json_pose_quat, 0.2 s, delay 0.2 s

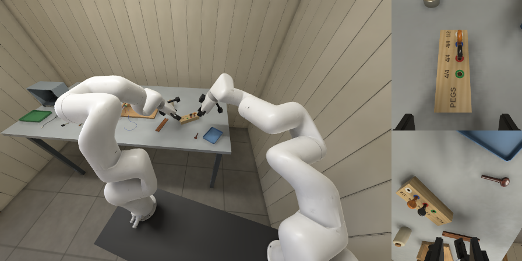R 611 188 178, 6 47 -88, -98 -13 -14, 28. L 630 373 94, 42 -45 -79, -73 -68 0, 83. Camera -26 24 706, 65 20 -73, 30 -95 0
{"right": {"position": [0.611, 0.188, 0.178], "rotation": [0.206, -0.738, 0.628, 0.133], "gripper": 0.028}, "left": {"position": [0.630, 0.373, 0.094], "rotation": [0.131, 0.867, -0.378, 0.298], "gripper": 0.083}}

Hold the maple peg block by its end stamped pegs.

{"right": {"position": [0.625, 0.216, 0.138], "rotation": [0.210, -0.631, 0.725, 0.177]}, "left": {"position": [0.629, 0.373, 0.094], "rotation": [0.130, 0.867, -0.378, 0.299]}}
